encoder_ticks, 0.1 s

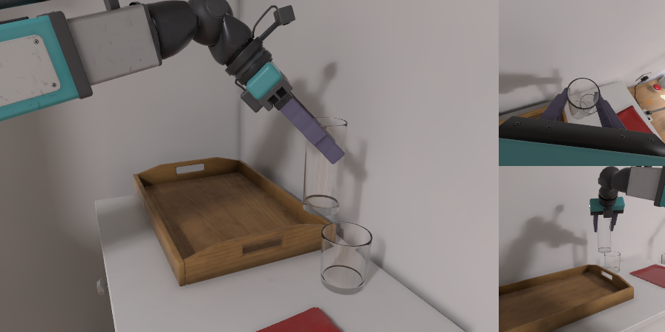R joints -11 103 77 -27 -67 -141, 792 26 224, 63 -31 -71, -44 -90 0, 63. Torso joints 715. Camera 433 -462 395, 39 86 -33, 91 -41 0
1926,3215,77,1738,1288,447,63,715

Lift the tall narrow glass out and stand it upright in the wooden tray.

1890,3218,60,1770,1308,397,53,715
